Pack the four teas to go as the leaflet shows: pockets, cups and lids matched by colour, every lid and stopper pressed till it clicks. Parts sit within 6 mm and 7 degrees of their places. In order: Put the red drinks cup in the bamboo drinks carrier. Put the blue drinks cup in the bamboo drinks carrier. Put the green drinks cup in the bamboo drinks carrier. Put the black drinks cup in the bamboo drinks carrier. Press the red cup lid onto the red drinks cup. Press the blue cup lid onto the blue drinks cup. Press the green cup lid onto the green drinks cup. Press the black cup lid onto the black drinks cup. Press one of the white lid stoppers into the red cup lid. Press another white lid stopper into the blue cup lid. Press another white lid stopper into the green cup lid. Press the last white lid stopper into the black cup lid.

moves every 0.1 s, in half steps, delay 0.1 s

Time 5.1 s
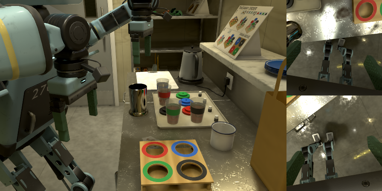C523 R459566364500600500469500405110e409518304 L495546443499600500469500405110e493501518

hold
hold
hold
R488500497 L503488510
R477500493 L507482523500500500488
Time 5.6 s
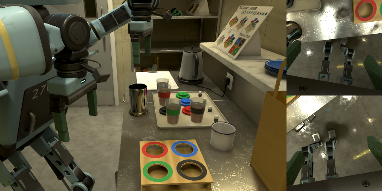C523 R459566364500600500469500405110e408519303 L495546443499600501468500405110e493501519

R467500490 L514504546500506500500
R461500489 L520536569500510500500
R467500492 L526554584500512500500
R476500495 L528558586500512500500e482546582
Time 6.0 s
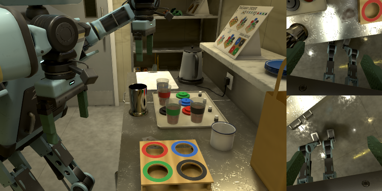C523 R451566361500600500469500405110e402520301 L499550456499600500463500407098e491508531

R488500497 L528560586500512500500e476548582
L526560586500510500500e470548579
L528558586500510498500
L528558586500510498500
